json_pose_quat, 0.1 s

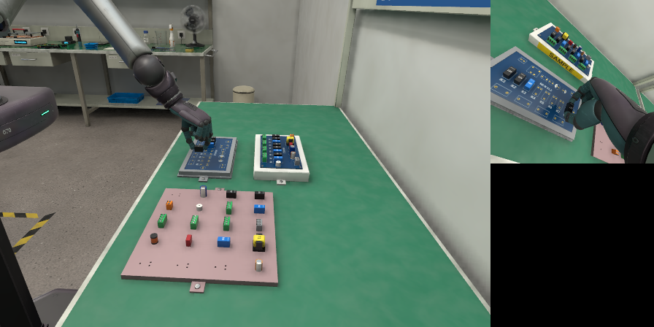R 474 240 59, 0 -1 -100, 100 0 0, 9, tips 15 31 124, 15 65 126, 7 45 62, -10 43 56, -22 42 51. Base. Camera 646 -589 422, -4 89 -45, 100 6 2
{"arm": {"position": [0.474, 0.240, 0.059], "rotation": [0.003, 0.709, 0.705, -0.002], "gripper": 0.009, "thumb": [0.015, 0.031, 0.124], "index": [0.015, 0.065, 0.126], "middle": [0.007, 0.045, 0.062], "ring": [-0.010, 0.043, 0.056], "little": [-0.022, 0.042, 0.051]}, "base": [0.000, 0.000, 0.000]}

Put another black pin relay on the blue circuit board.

{"arm": {"position": [0.485, 0.302, 0.057], "rotation": [0.004, 0.709, 0.705, 0.000], "gripper": 0.000, "thumb": [0.016, 0.041, 0.121], "index": [0.017, 0.053, 0.122], "middle": [0.007, 0.044, 0.063], "ring": [-0.011, 0.042, 0.056], "little": [-0.021, 0.042, 0.051]}}
